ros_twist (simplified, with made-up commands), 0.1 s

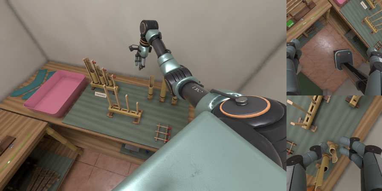R 638 -422 361, 14 18 -97, 92 -38 6, 22, tips 0 -21 144, 12 18 146, -12 18 146. L 387 398 721, 39 -19 -90, -16 -98 14, 126, tips 0 75 145, 12 -74 147, -12 -74 147. Base. Head -38 52. Camera 113 -46 877, 49 -38 -79, -61 -79 0

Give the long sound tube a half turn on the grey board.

right_twist: {linear: {x: -0.147, y: -0.164, z: -0.069}, angular: {x: -0.17, y: 0.13, z: -0.63}}
right_gripper: {position: 0.026}
right_thumb: {thumb_x: 0.000, thumb_y: 0.000, thumb_z: 0.000}
right_index: {index_x: 0.000, index_y: 0.000, index_z: 0.000}
right_middle: {middle_x: 0.000, middle_y: 0.000, middle_z: 0.000}
left_twist: {linear: {x: 0.000, y: 0.000, z: 0.000}, angular: {x: 0.00, y: 0.00, z: 0.00}}
left_gripper: {position: 0.126}
left_thumb: {thumb_x: 0.000, thumb_y: 0.000, thumb_z: 0.000}
left_index: {index_x: 0.000, index_y: 0.000, index_z: 0.000}
left_middle: {middle_x: 0.000, middle_y: 0.000, middle_z: 0.000}
cmd_vel: {linear: {x: 0.000, y: 0.000}, angular: {z: 0.00}}
head: {pan: 0.00, tilt: 0.00}
